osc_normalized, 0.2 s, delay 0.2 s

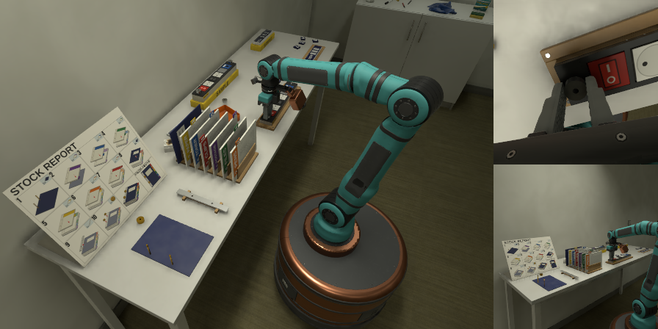R 450 -191 57, 0 0 -100, -21 -98 0, 25. Camera 184 938 873, 22 -68 -70, -95 -31 1

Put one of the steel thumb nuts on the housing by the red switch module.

[-0.001, 0.002, 0.005, 0.000, 0.002, 0.465, 0.28]
